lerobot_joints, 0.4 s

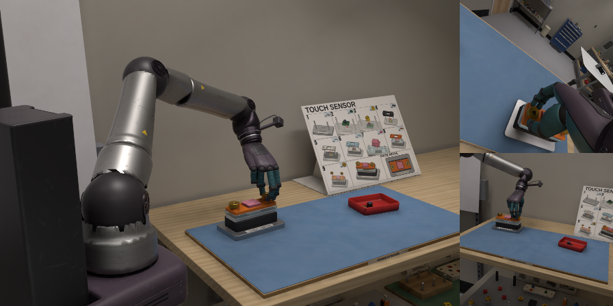R joints -39 58 -41 63 3 87 120, 596 80 99, 0 0 -100, -39 -92 0, 27, tips 15 26 124, 24 68 125, 7 68 125, -11 43 56, -22 42 51. Torso joints 688. Base. Camera -451 -729 571, 72 64 -26, 66 -75 -1
{"j1.pos": -38.5, "j2.pos": 58.4, "j3.pos": -40.7, "j4.pos": 63.0, "j5.pos": 2.7, "j6.pos": 87.1, "j7.pos": 120.0, "grip.pos": 28, "thumb_x.pos": 15.4, "thumb_y.pos": 25.9, "thumb_z.pos": 124.5, "index_x.pos": 24.2, "index_y.pos": 67.6, "index_z.pos": 125.4, "middle_x.pos": 6.8, "middle_y.pos": 68.5, "middle_z.pos": 125.0, "ring_x.pos": -10.6, "ring_y.pos": 42.9, "ring_z.pos": 55.5, "little_x.pos": -22.1, "little_y.pos": 42.0, "little_z.pos": 50.6, "t1.pos": 687.9, "forward.pos": 0.0, "left.pos": 0.0, "turn_left.pos": 0.0}

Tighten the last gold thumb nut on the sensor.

{"j1.pos": -45.4, "j2.pos": 42.6, "j3.pos": -37.5, "j4.pos": 91.2, "j5.pos": -16.1, "j6.pos": 42.8, "j7.pos": 85.7, "grip.pos": 32, "thumb_x.pos": 15.4, "thumb_y.pos": 22.9, "thumb_z.pos": 124.5, "index_x.pos": 23.5, "index_y.pos": 69.6, "index_z.pos": 125.3, "middle_x.pos": 6.8, "middle_y.pos": 69.4, "middle_z.pos": 125.0, "ring_x.pos": -10.6, "ring_y.pos": 40.9, "ring_z.pos": 61.7, "little_x.pos": -21.1, "little_y.pos": 40.0, "little_z.pos": 55.6, "t1.pos": 687.8, "forward.pos": 0.1, "left.pos": 0.1, "turn_left.pos": 0.0}
